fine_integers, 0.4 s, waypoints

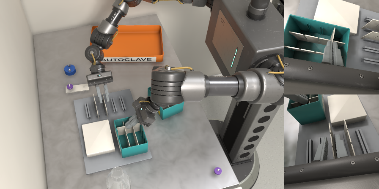R 620 -61 65, -3 83 -56, 100 4 0, 19. L 542 102 79, 67 3 -74, 4 -100 0, 1. Camera 657 810 1174, -15 -61 -78, -97 23 0
61965,-6053,6533,-15962,-16600,-8483,1946,54238,10223,7930,-29142,-539,-11275,84

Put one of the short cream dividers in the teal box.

61956,-6047,6537,-15961,-16601,-8483,1946,54158,10225,7314,-29146,-542,-11289,0
